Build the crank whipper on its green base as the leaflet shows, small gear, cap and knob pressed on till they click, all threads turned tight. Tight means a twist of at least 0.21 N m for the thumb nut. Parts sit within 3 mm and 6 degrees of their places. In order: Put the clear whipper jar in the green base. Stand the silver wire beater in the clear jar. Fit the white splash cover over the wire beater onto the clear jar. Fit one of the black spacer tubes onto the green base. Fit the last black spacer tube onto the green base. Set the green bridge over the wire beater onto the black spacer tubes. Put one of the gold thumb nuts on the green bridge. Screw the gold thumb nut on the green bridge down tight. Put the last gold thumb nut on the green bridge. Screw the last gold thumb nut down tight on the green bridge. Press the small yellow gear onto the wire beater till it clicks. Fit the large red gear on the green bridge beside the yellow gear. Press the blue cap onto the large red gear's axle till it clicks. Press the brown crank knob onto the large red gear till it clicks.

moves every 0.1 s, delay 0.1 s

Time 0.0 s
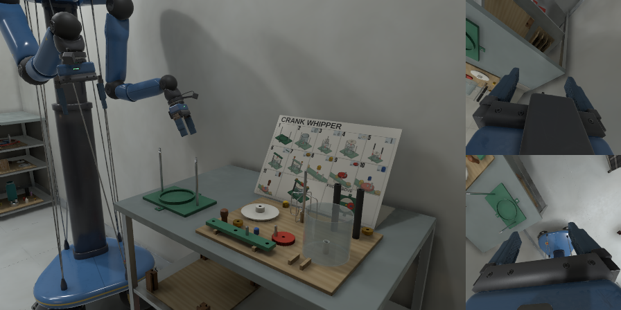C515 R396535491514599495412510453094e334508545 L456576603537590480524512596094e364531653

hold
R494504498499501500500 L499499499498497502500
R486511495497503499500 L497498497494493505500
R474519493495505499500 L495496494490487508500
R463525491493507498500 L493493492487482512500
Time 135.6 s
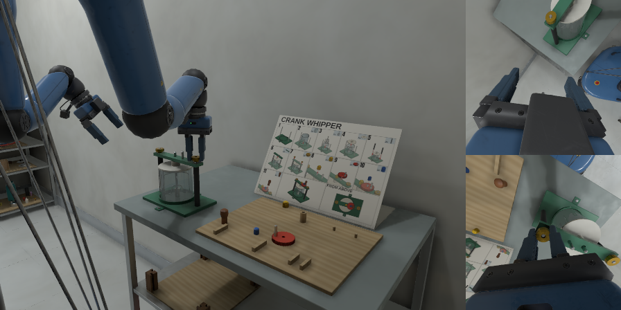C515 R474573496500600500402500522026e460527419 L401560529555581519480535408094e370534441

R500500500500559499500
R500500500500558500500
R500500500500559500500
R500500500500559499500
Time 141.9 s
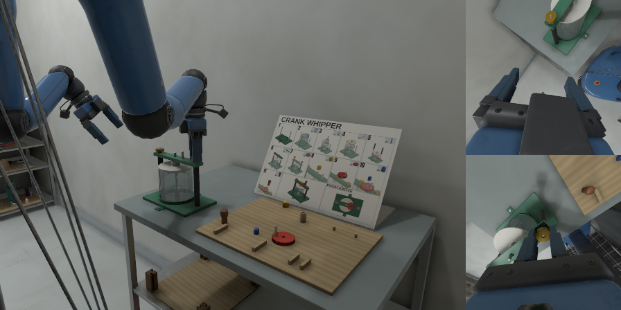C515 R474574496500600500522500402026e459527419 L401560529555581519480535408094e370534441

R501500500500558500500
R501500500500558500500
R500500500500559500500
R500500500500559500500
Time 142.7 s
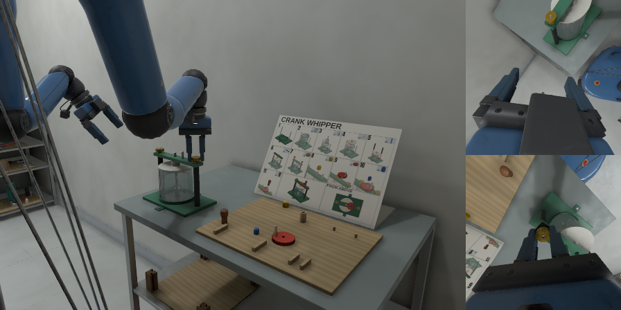C515 R474574497500600500400500500026e460527419 L401560529555581519480535408094e370534441

R500500499500558500500
R500500499500558500500
R500500499499559500500
R500500500499559500500
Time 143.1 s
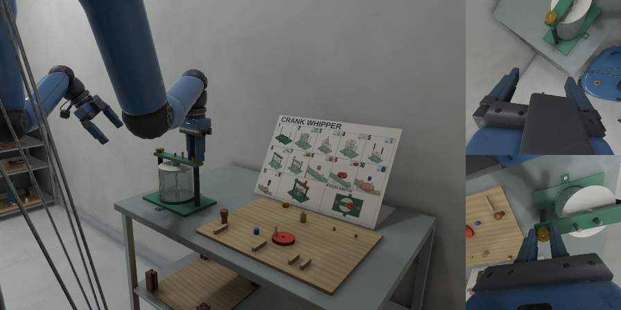C515 R474574496500600500437500578026e460527418 L401560529555581519480535408094e370534442

R500500500500559500500
R500500500500559499500
R500500500500559500500
R500500500500559500500
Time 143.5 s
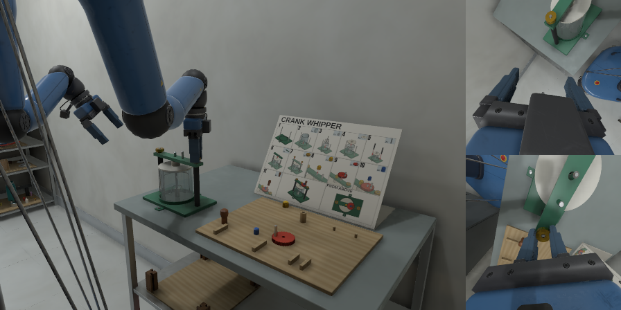C515 R474574496500600500522500598026e460527419 L401560529555581519480535408094e370534441

R500500500500559500500
R500500500500558500500
R500500500500558500500
R500500500500555500500
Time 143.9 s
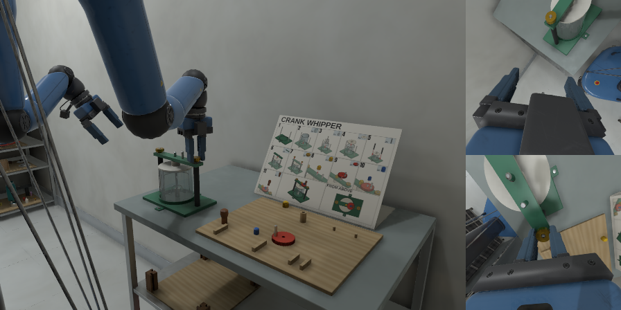C515 R474574496500600500590500544026e460527419 L401560529555581519480535408094e370534441

R500500500500534500500
R500500500500512500500
hold
hold
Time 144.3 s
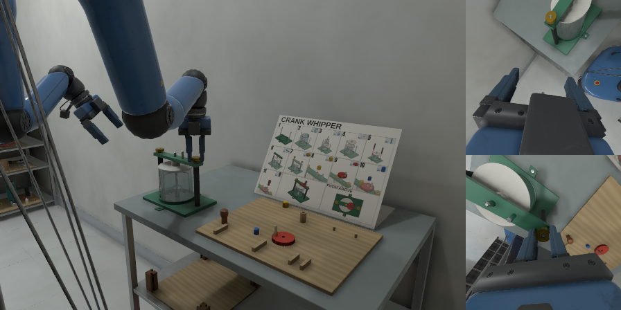C515 R474574496500600500600500504026e459527419 L401560529555581519480535408094e370534441

R500500500500500500510
hold
hold
hold
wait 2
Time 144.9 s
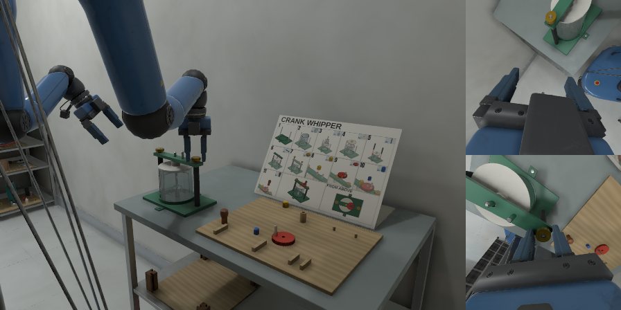C515 R474574496500600500600500504036e459527419 L401560529555581519480535408094e370534441

R500500500500496500500
R500500500500475500500
R500499500500453500500
R500499500500443500500
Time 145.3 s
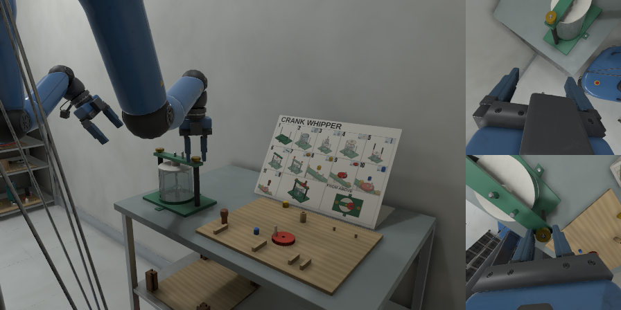C515 R474574496500600500596500530036e459527419 L401560529555581519480535408094e370534441

R500500500500441500500
R500500500500441500500
R500500500500441500500
R500500500500441500500
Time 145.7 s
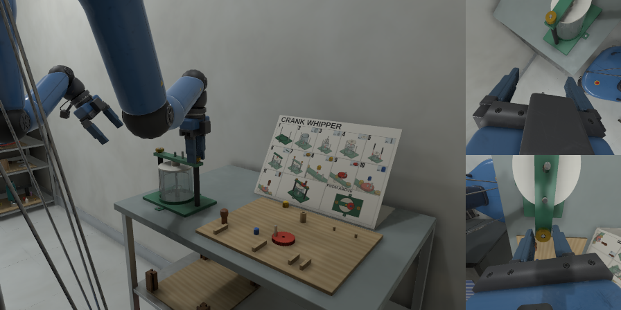C515 R474574496500600500536500593036e459527419 L401560529555581519480535408094e370534441

R500500499500442500500
R500499499500442500500
R500499500500442500500
R500500500499441500500
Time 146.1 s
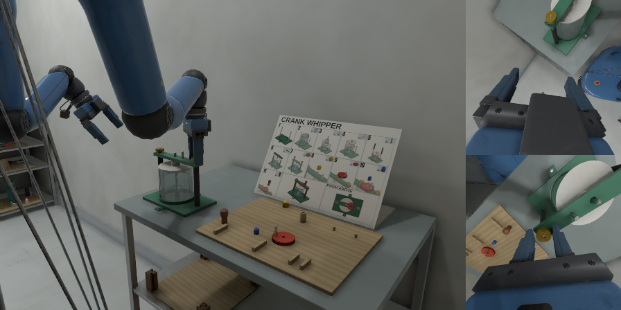C515 R474574496500600500451500587036e459527418 L401560529555581519480535408094e370534441

R500500500499441500500
R500500500500441500500
R500500500500441500500
R500499500500441500500
